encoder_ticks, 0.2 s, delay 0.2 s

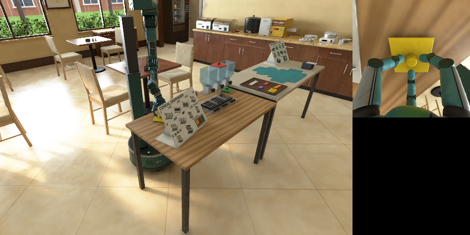R joints 106 13 64 34 -51 123, 16 -409 785, 0 0 -100, -44 90 0, 40, tips 0 -27 152, 25 15 152, -24 14 153. Torso joints 798. Base. Camera -320 -1831 1613, 27 82 -51, 95 -32 -2
3249,2198,2776,2431,1473,3447,40,0,-27,152,25,15,152,-24,14,153,798,0,0,2048

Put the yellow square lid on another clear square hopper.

3248,2215,2709,2457,1516,3407,26,0,-19,152,19,11,152,-18,11,152,798,0,0,2048
